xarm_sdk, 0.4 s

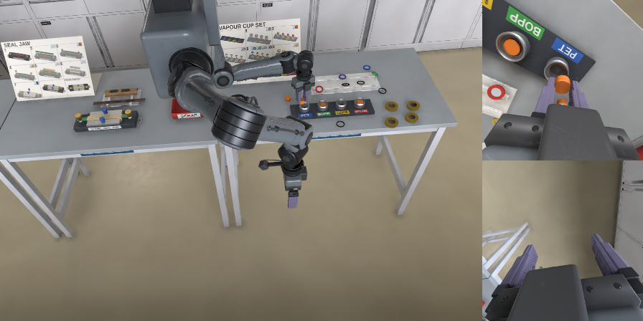R 323 -382 234, 0 0 -100, 0 -100 0, 94. L 453 245 84, -1 0 -100, -93 -37 1, 27. Base. Camera 205 -1089 1265, -3 64 -77, 100 -3 -6
right.set_servo_cartesian([322.9, -381.7, 234.1, 180.0, -0.1, 0.0])
right.set_gripper_position(850)
left.set_servo_cartesian([452.8, 245.4, 84.3, 179.6, 0.1, -68.3])
left.set_gripper_position(242)
base.move(0.0, 0.0, 0.0)

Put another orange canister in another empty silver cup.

right.set_servo_cartesian([322.3, -381.7, 234.0, 180.0, 0.0, 0.0])
left.set_servo_cartesian([468.2, 243.3, 84.6, 179.8, -0.1, -68.3])
left.set_gripper_position(190)
base.move(0.2, 0.0, 0.0)
